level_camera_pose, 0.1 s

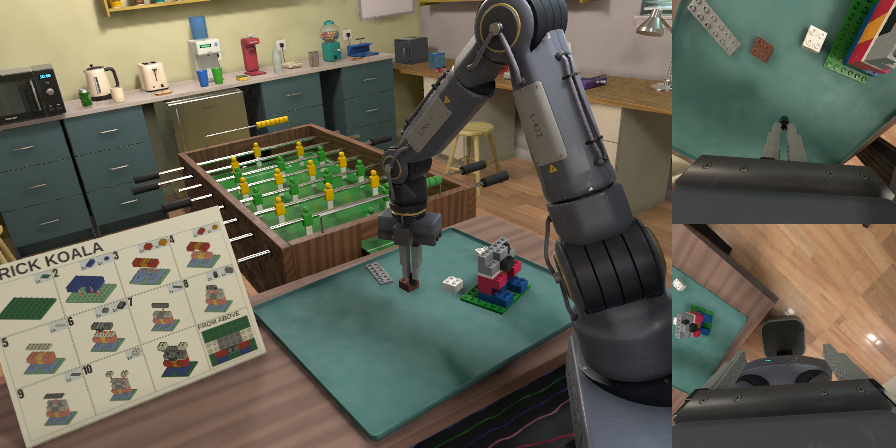R 643 263 868, 0 100 0, 96 0 -28, 110. L 95 526 909, 0 100 0, 89 0 -46, 8. Base. Camera 642, -4 41 91, 100 10 0
R661566467500600500596500472110 L524632477500600500589500454008 B500500500

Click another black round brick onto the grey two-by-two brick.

L536625480500600500596500471007
